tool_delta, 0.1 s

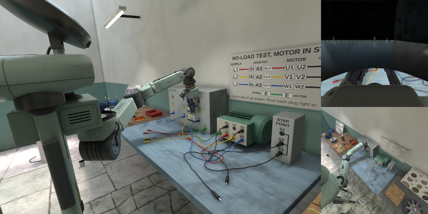R 197 283 1049, 15 98 9, 52 0 -85, 26. Base. Camera 437, -2 23 97, 100 8 0

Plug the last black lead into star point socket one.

R489502481500500501500 B500500500
